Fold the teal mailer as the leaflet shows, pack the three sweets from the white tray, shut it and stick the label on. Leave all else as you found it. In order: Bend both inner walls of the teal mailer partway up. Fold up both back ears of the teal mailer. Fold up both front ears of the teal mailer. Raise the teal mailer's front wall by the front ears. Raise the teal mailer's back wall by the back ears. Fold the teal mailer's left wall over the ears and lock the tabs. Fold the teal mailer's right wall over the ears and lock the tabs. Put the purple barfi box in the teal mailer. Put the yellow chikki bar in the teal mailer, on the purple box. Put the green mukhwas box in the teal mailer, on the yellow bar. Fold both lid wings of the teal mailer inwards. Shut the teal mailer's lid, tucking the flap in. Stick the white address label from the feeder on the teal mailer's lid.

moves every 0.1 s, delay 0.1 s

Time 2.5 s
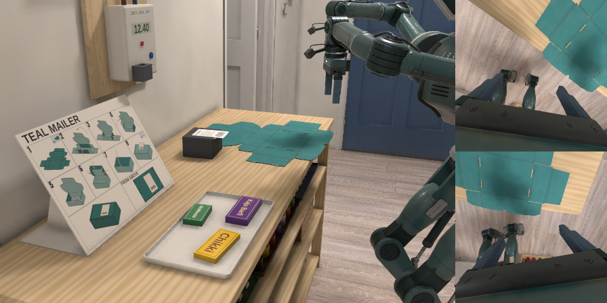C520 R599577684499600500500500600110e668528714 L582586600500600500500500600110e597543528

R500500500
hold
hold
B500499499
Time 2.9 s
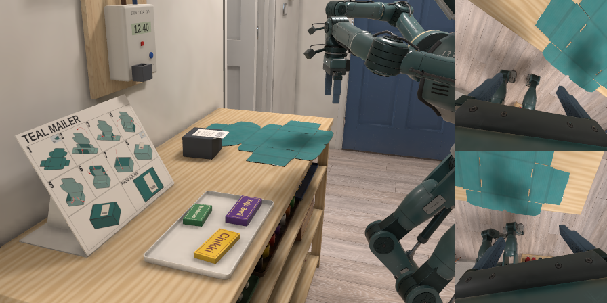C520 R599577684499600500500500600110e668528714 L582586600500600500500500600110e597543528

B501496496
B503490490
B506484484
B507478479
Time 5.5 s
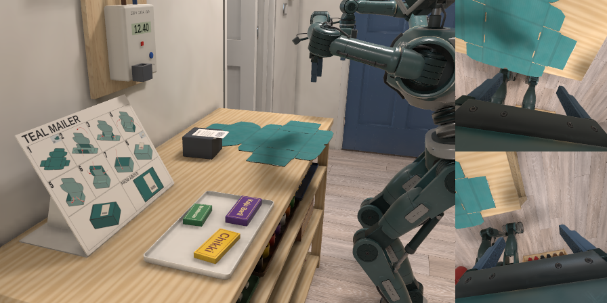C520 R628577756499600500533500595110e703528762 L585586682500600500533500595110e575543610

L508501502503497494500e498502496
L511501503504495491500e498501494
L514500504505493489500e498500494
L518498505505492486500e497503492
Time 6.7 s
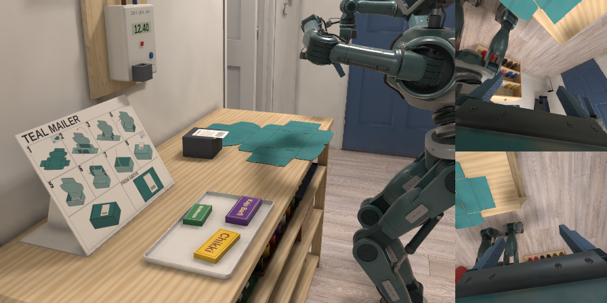C520 R628577757499600500533500595110e703528762 L607574691561570537469478593110e571548596

L504455513499474459500e496511479
L494451513497473456500e497510478
L482449512496473452500e498510476
L467450512494472448500e499511476
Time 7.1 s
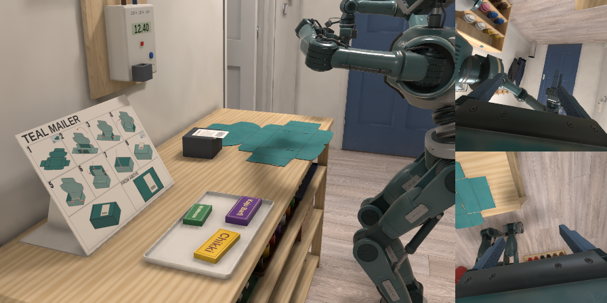C520 R628577757499600500533500595110e703528762 L608558696573534560435505576110e570551590

L452453510492471445500e499513475
L437462506491471442500e500513474
Re500499501 L426473500490472440500e501512473
L416488494489472437500e503514473
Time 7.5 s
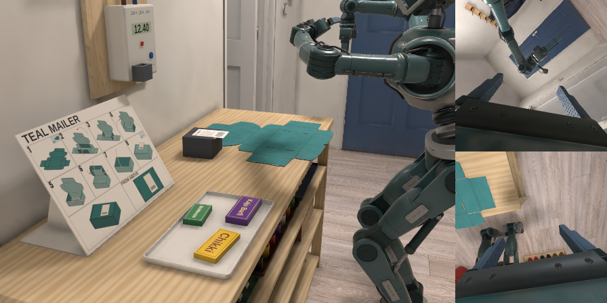C520 R628577757499600500533500595110e703528762 L585537699545487588443572540110e570556577

L413503487490473436500e503513473
L414520480490474435500
L421537472490475435500
L431550465491476435500
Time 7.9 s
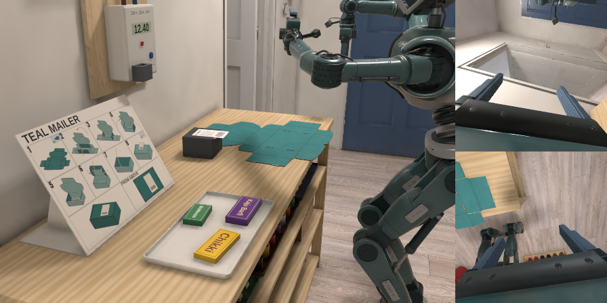C520 R628577757499600500533500595110e703528762 L550541692491483598517597518110e572561565

L442562459491476435500e508510475
L456569455490476438500e509509475
L469572452489476444500e509509478
L479568449488476451500e509508480
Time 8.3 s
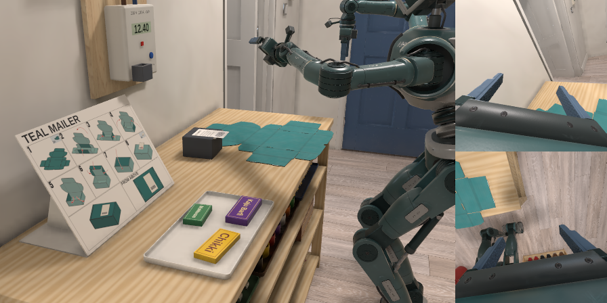C520 R628577757499600500533500595110e703528762 L530563677460515590578558525110e575564557

L485561447487476459500e508507484
L490555447486477465500e507506487
L493548447486478471500e506503489
L497542447486480474500e506503489
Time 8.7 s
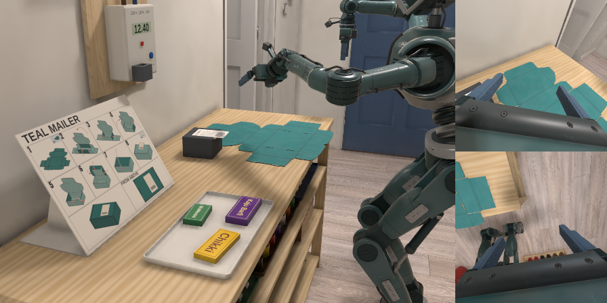C520 R628577757499600500533500595110e703528762 L523592652455561566585506553110e579567549

L501536449486481477500e506505490
L505531451487482479500e505506493
L509526454487483481500e505504493
L511521457488484483500e504502494
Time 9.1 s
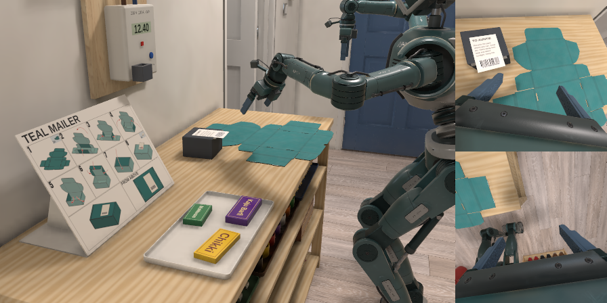C520 R628577757499600500533500595110e703528762 L525606631464584541567492574110e582569545

L511517462489486485500e504502494
L511514467491488487500e504501494
L511511471492490489500e503502496
L511509476493491490500
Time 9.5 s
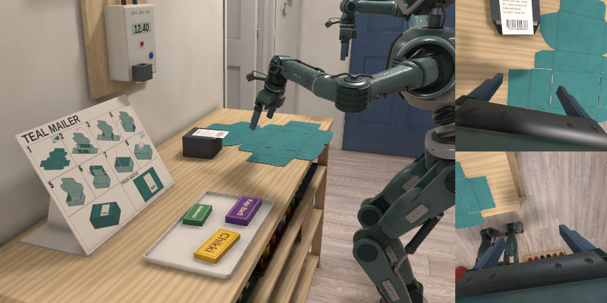C520 R628577757499600500533500595110e703528762 L530613616477595523549491587110e584570542

L509506481494493492500
L506504485495495495500
L504502490497497497500
L502501495498498498500
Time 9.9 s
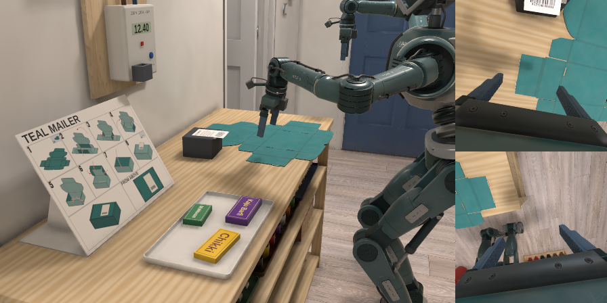C520 R628577757499600500533500595110e703528762 L533615608485598513540494591110e585570541

hold
hold
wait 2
R501501501500501500500
R502504504499503501500
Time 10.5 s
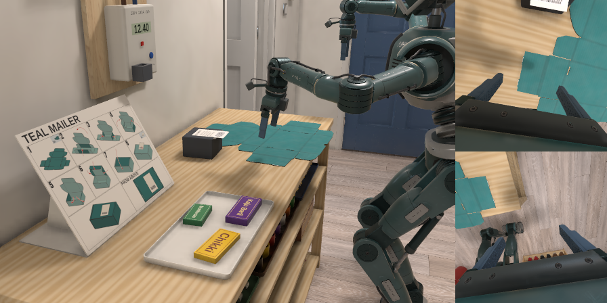C520 R628577757499600500533500594110e703528762 L534615608486598512539494592110e584570541

R503507507498505502500
R504510510498507502500e508514503
R504514511497508503500e509516503
R503519511496509503500e510523505
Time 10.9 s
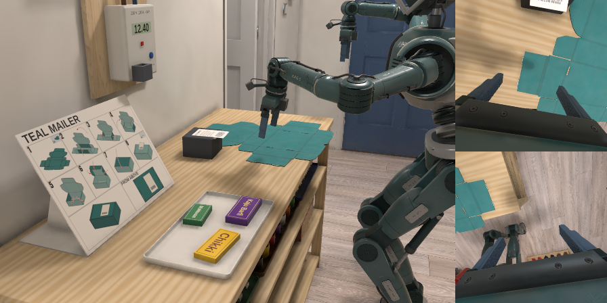C520 R629580760497600498540504591110e707534764 L534616608486598512539494592110e584570541

R502523510495510503500e508531507
R499528507495510503500e505535507
R494531503494509503500e502537507
R489533498494508503500e494540508
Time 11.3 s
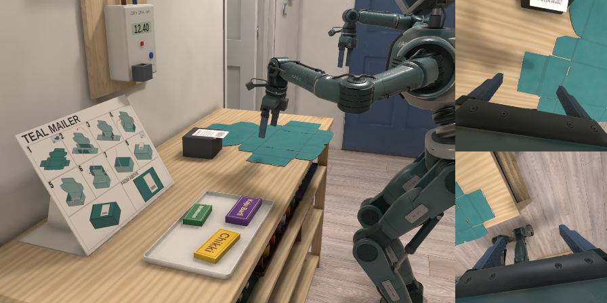C520 R630590763491599491552512584110e709549767 L534616608486598512539494592110e584570541

R483534492494507502500
R476534485494504502500e481541507
R471533479495502501500e474537506
R466529473497500501500e466534504
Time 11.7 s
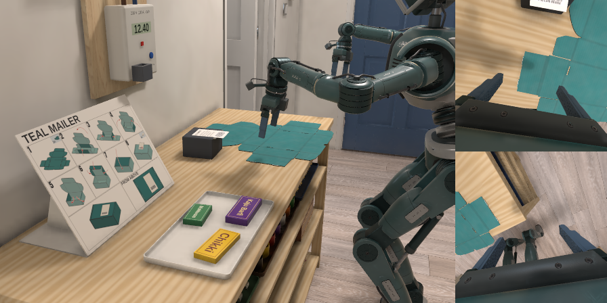C520 R622605759487598482558522578110e701565769 L534615608486598512539494592110e584570541

R462524469499498501500e462529503
R462520466501496501500e459522501
R461515464503495502500e456515499
R463510463504494502500e455508497
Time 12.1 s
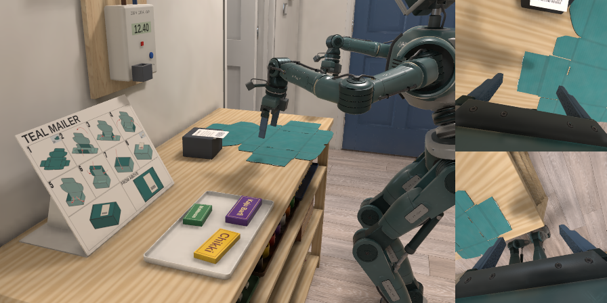C520 R608614748487597481556523579110e688574770 L534616608486598512539494592110e584570541

R465506465506493502500e456502496
R469503468507493502500e460498495
R472500471508494503500e461493493
R476498475508495503500e466490493
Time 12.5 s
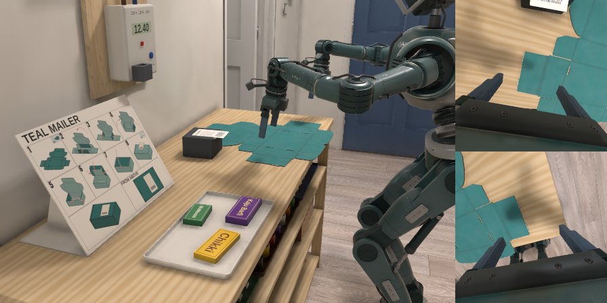C520 R592617732486598489547517587110e666575767 L534615608486598512539494592110e584570541

R480497480508495503500e471490493
R485498484507496502500e478493494
R489498489506497502500e482493494
R492498493504498502500e490494497
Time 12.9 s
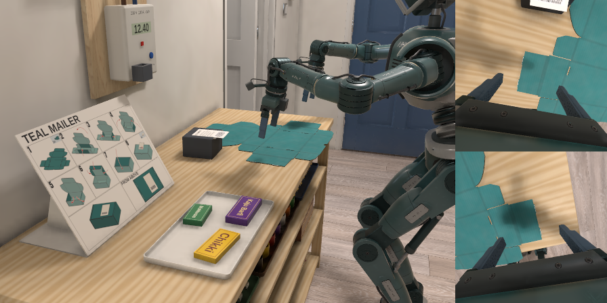C520 R585616724483599498541509591110e657572765 L534616608486598512539494592110e584570541

R496498496
R499500498501499500500
hold
R500500500500500500500
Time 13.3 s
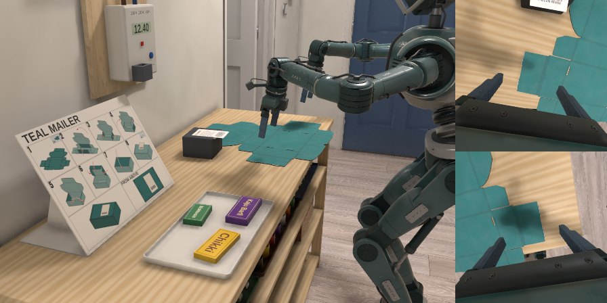C520 R583615722482598501539506592110e654571764 L534615608486598512539494592110e584570541

hold
R500503500500500500460 L500503500500500500460
R500512500500500500460 L500513500501500500460
R500522499500500500460 L501524500501500500460
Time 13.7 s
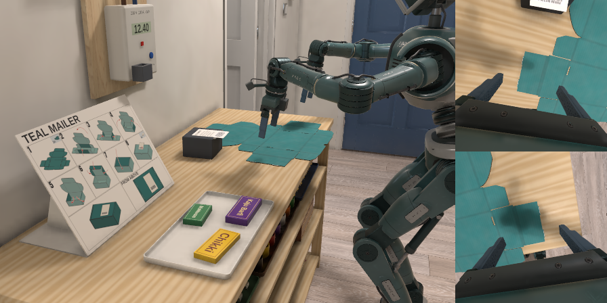C520 R583616722482598502539506592109e654571764 L534616608486598512539494592109e584570541

R501529499499500500460 L501531500500500500460
R500531499 L500532500
R500531500 L500532500
R500530499 L501532500
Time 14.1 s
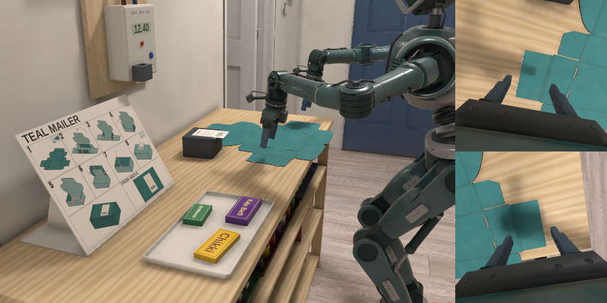C520 R583627722482598501539506592073e655575764 L534627608486598512539494592073e585574541

R501530499 L501532500
R501526500 L500529500500501500500
R500519500 L500521500
R500512500e500501500 L501513500
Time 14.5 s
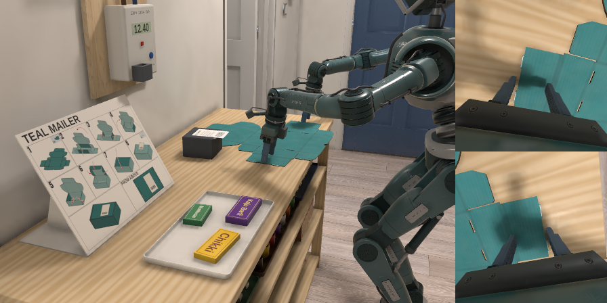C520 R583639722482598501539506592060e655580763 L534640608486598512539494592060e586579542

hold
R499502500 L501509500501500499500
hold
hold
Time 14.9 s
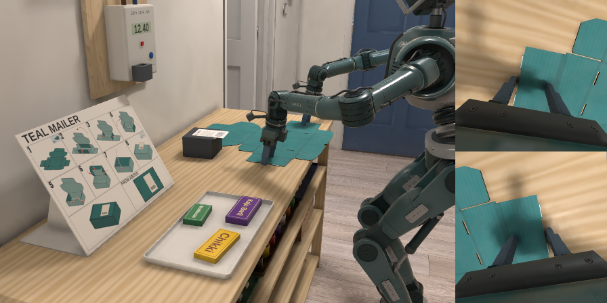C520 R583641722482598501539506592059e655580762 L534641608485598512540495592060e586580542

R499501499 L501505501
R498500499 L501501502
R497499496 L502500504
R496499494 L503500506
R497499494 L504500508
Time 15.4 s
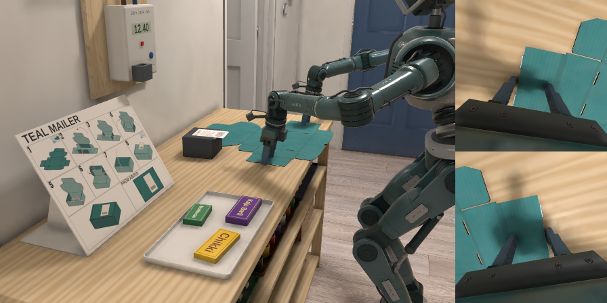C520 R582641720482598501539506592060e654581762 L534641608486598512540495592060e586580542

R498500495 L504500508
R498500494499500501500
hold
hold
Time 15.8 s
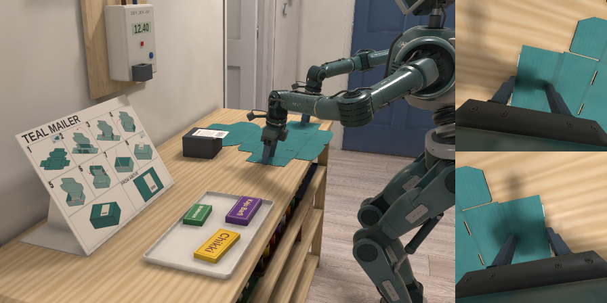C520 R582641720482598502540505591062e653581762 L535641609485598511539496592062e586580543

R495500502 L502501510502500499500
R491501510498498501500 L501501515502499499500
R487501517498497501500 L500501520502498499500
R486501519499497501500 L500501523503498499500
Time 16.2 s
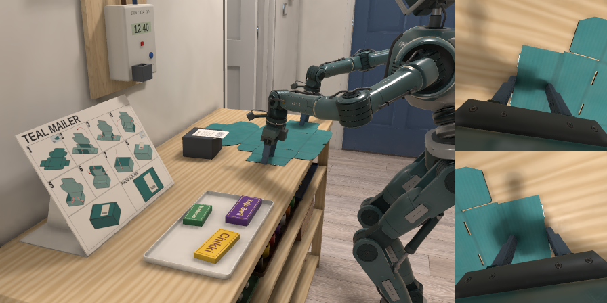C520 R580641723482598502539506592061e654581762 L534641611485598510538496593062e584581545

R485501521499497501500 L499501525503498499500
R485501521499496501500 L500501525502498499500
R486501519 L500501523502498499500
R488502516499497501500 L501501521
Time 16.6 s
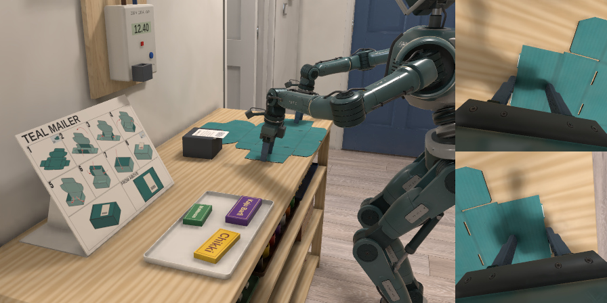C520 R576641731482598501535506593061e653580762 L533641617485598510534496594062e582582550

R492502508 L501501515
hold
R497501499
hold
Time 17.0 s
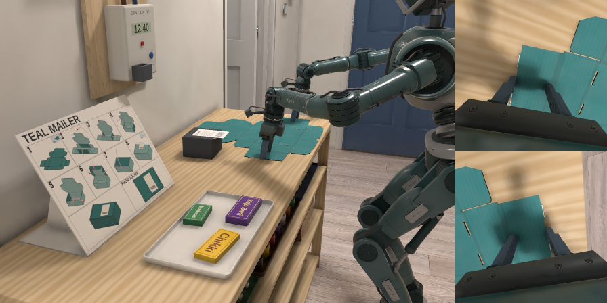C520 R573641736482598501534505594061e653580762 L533641621485598509533496594062e580582553

hold
R498501497 L501500507
R498499496 L502499507
R498495496498499501500 L502495507504500499500
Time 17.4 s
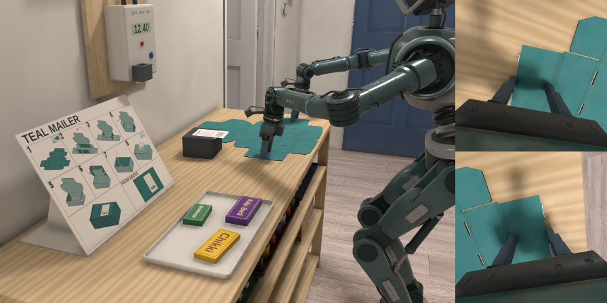C520 R573641736482598501534505594061e653580762 L533641621485598510533496594062e580582553

R498489495496499501500 L502489507505500499500e500495497
R498482492495500502500 L503481508506501499500e499491496
R497476490493500503500 L504475510507501498500
R495473485491499503500 L505473515509501497500
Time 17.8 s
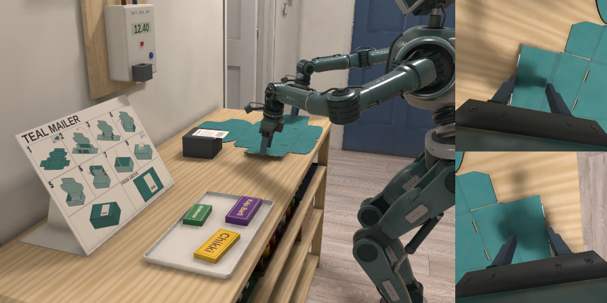C520 R573635736480598497534510594062e654578763 L533635623487598515533490594062e580580552

R493473481490499504500 L507472519510500496500
R491475476489499504500 L509474524511500496500
R490479472488500504500e496496499 L511478528511501495500
R489485468488500504500 L512484531512501495500
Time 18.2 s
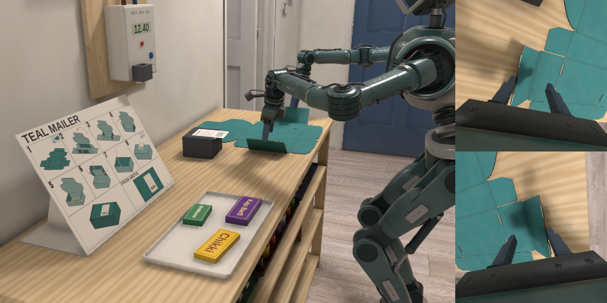C520 R570624728476596484533523592061e653575763 L536624630491596527532477592061e579578552

R488490467487499505500 L512490532513500495500
R489497469486499505500 L511497531514500495500
R490502473485500505500 L511502528514500494500
R492507477486500505500 L509507523514500494500
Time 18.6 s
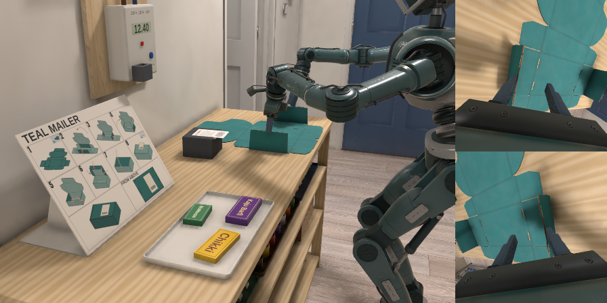C520 R566620717471591470530539587059e652577762 L540620641496591542531462587060e579579554

R493510481488500504500 L507510518512500495500
R496511489492500502500 L504510510508500497500
R499509496497500501500 L502508504502500499500
R502504506506500498500 L498504495495500502500
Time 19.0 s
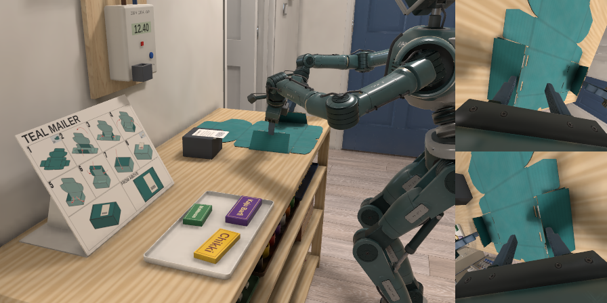C520 R564624711467584458528552581060e652582761 L542624647500585553528449581060e580585555

R505499513513500496500 L495499488488500505500
R507496519515500495500 L492496480485500506500
R508499524516500494500 L492498476484500506500
R509504527516500494500 L491504474484500506500
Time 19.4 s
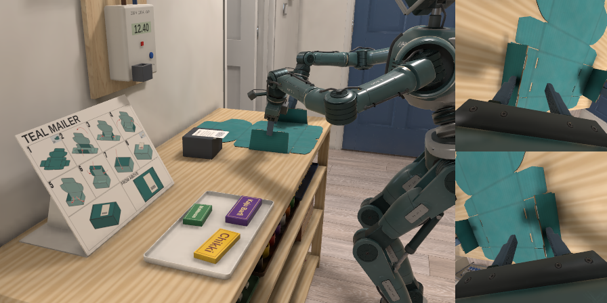C520 R567624718473593476531532589060e650578761 L539624640494593536531468589060e579580555

R509508526515500495500e498490502 L490509474484500505500e497490501
R509513524514500495500 L491513476486500505500e498492500
R505514521512500496500 L491514481488500504500
R491510517507500497500 L483510492493500503500
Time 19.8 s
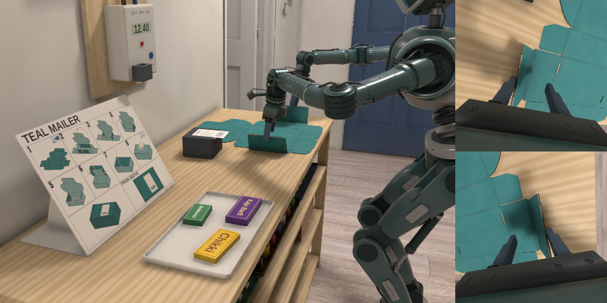C520 R570628728479598495533512594060e650575761 L536628630487598517533488594060e578578555

R477504515503500499500 L472505504497500501500
R465501516501500500500 L463502510499500500500
R460501517501500500500 L459501513499500500500
R459502514501501500500 L460502515499499501500
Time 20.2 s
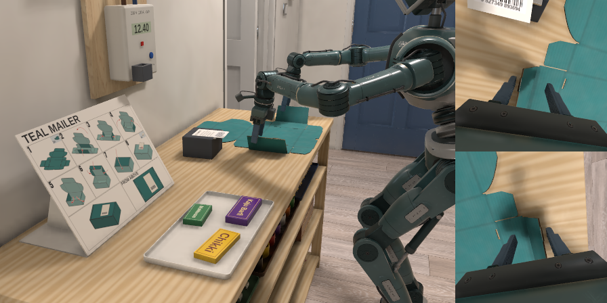C520 R557630735481598498533509594060e640575755 L521630632487598513533492594060e574577566

R462504508501503500500 L466504518499497501500
R469509492501507500500 L481509525499493501500
R477515478501511500500 L497515531499489501500
R485520474501511500500 L505520530500489501500
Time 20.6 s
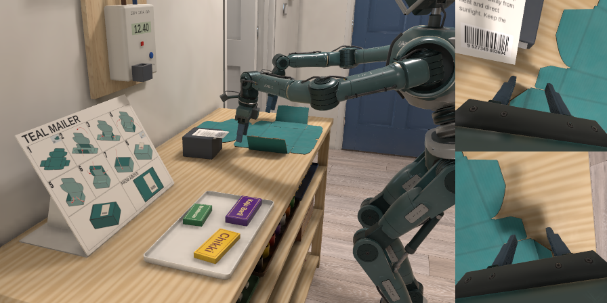C520 R545632735482598500539508592060e631575747 L512632640486598511526493596060e572577579

R490522480501509500500 L504522522500492501500
R494520489 L502520512500495500500
R497516496 L501516505500498500500
R500510500 L501509501
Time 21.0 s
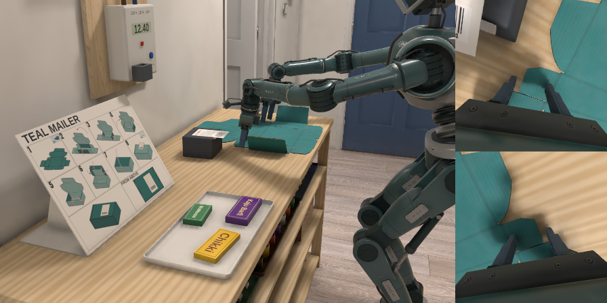C520 R541640728482598503549506587060e625579739 L514641648484598509516494599060e573581588

R500503500500500501500 L501504500
hold
hold
R498502496e498497499 L501502504
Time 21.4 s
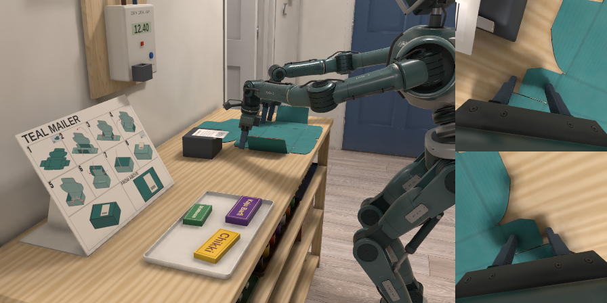C520 R541641728481598503549506587060e625580739 L514641648483598508516494599060e573582589

R496500493 L502500508e499497505
R495500490499500500500 L503500511e499496506
R496500491 L502500509
R498500492 L502500507
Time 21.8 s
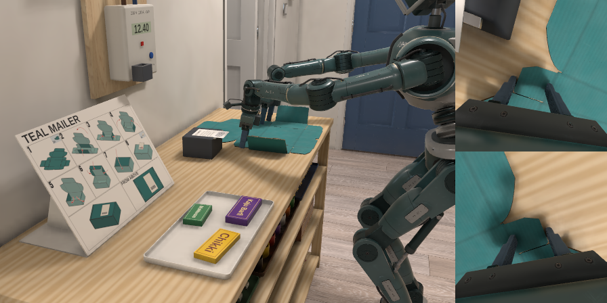C520 R540641725482598504549506587061e623579737 L514641651484598508516495599061e573581591

R498499493 L502499507
R498495493498500501500 L503495506503501499500
R498489493497500502500 L503489506504501499500
R497480492495499503500 L503480508506501499500
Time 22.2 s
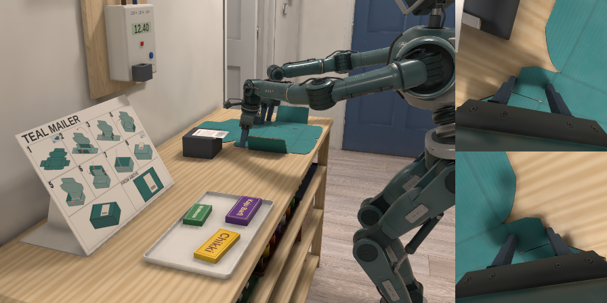C520 R540640725482598504550506587062e623579737 L514640651484598509516494598062e572580590

R496475489493499504500 L504475512507500499500
R495473484491500504500 L506473516509500498500
R494474480490500505500 L508474520511501498500
R492478474491500505500 L510477526511501498500
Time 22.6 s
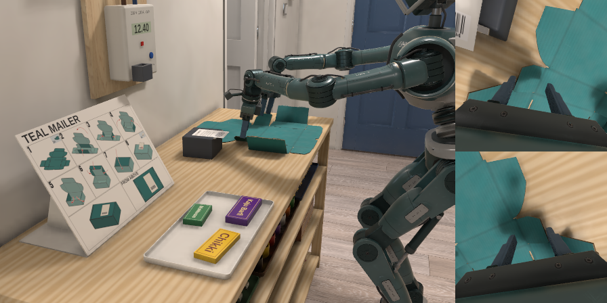C520 R538629721476597495549516586061e625576740 L516628655485597518516484597061e572577588

R490482470491499504500 L511482529510500498500
R489489467491498504500 L512489532510501497500
R489496468490498505500 L513495532511503497500
R490502468488496506500e499508496 L513502531512504497500
